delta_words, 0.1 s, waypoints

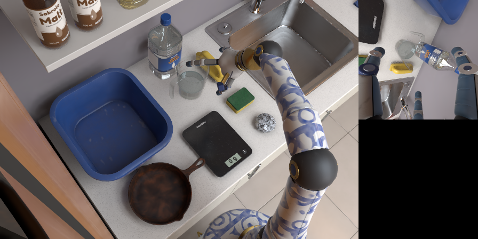R 159 932 664, -47 80 37, -39 -56 73, 142, tips 0 -82 147, 71 41 147, -71 41 147. Camera 1188, 5 89 45, 100 -6 0

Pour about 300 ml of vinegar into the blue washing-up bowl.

R left 18 down 25 away 36 tipaway 3 ccw 5 tipright 7t500500500i500500500m500500500
